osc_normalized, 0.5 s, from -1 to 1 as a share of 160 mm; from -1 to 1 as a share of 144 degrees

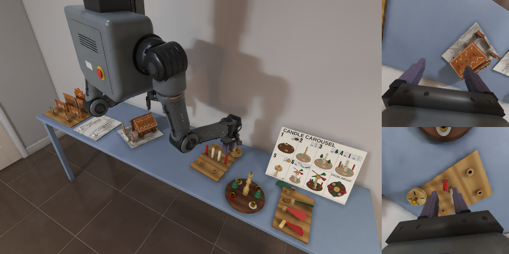R 460 -268 913, 0 0 -100, -97 24 0, 36. L 310 205 1040, 0 0 -100, -48 88 0, 94. Base. Camera -362 -747 1755, 58 56 -59, 71 -70 4

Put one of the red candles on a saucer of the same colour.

[-0.004, 0.000, -0.308, -0.002, -0.002, 0.000, 1.00, 0.000, 0.000, 0.000, 0.000, 0.000, 0.000, -1.00, 0.000, 0.000, 0.000]
